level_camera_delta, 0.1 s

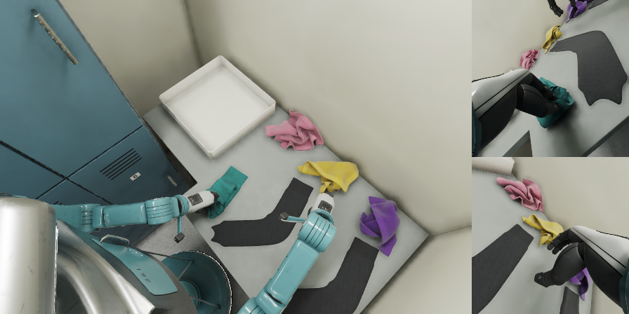R 191 841 201, 0 100 0, 58 0 82, 60, tips 15 9 124, 21 84 125, 4 84 125. L -154 907 241, 9 99 6, -82 10 -56, 3, tips 15 -37 125, 22 -51 126, 5 -58 123. Base. Camera 1744, -6 90 43, 100 7 0

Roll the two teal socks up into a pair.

R500500500500500500499t500500500i500500500m500501500 L502493502494497508497t504469486i496522489m499503499 B500500500
